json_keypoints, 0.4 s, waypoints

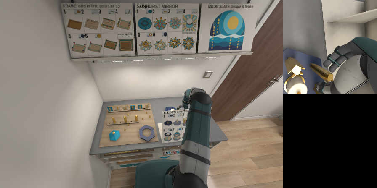R 612 -202 925, 23 51 -83, -68 -52 -51, 32, tips 15 23 124, 24 71 125, 7 71 125. Base. Camera 23 174 1706, 74 1 -68, 1 -100 0
{"arm": {"points": [583.9, -262.7, 1024.7, 629.8, -187.8, 938.8, 594.2, -215.2, 911.9], "thumb": [14.5, 23.5, 124.4], "index": [24.1, 71.1, 125.0], "middle": [6.7, 70.6, 125.0]}, "base": [0.0, 0.0, 0.000]}

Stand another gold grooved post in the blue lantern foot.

{"arm": {"points": [584.7, -259.6, 1050.8, 628.8, -181.4, 966.6, 593.2, -211.3, 938.0], "thumb": [15.5, 21.5, 124.4], "index": [24.0, 72.1, 125.0], "middle": [6.7, 72.6, 125.0]}}
